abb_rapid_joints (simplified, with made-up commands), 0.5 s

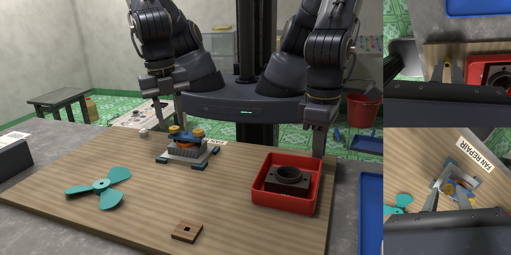R joints -13 40 14 97 -29 54 4, 458 -39 108, 0 8 -100, -64 76 6, 36. L joints 13 27 0 115 -33 38 -84, 399 292 45, 0 0 -100, 99 -12 0, 15. Torso joints 541. Base. Camera 1042 335 386, -80 -44 -40, -44 89 -9
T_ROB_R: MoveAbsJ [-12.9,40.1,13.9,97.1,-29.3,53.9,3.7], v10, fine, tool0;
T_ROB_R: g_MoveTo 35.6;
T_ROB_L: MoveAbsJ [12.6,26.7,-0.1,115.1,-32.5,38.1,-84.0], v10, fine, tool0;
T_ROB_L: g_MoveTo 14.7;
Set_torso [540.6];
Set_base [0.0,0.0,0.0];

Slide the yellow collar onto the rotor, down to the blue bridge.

T_ROB_R: MoveAbsJ [-2.3,44.4,29.7,97.2,-41.8,58.1,-56.8], v150, fine, tool0;
T_ROB_L: MoveAbsJ [12.6,26.6,-0.1,115.1,-32.5,38.2,-84.1], v10, fine, tool0;
T_ROB_L: g_MoveTo 0.0;
Set_base [-0.1,-0.1,0.0];
